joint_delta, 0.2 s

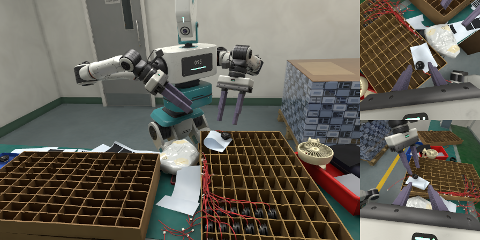R joints 2 96 15 112 -57 60 -29, 465 -301 247, 48 57 -67, 76 -65 0, 55. L joints 88 -8 -64 59 -103 87 -9, 530 -162 171, 12 -39 -91, -95 -30 0, 55. Torso joints 234. Camera 1130 -766 554, -77 49 -41, 56 83 -6

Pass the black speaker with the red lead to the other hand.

L480499483508481477529496
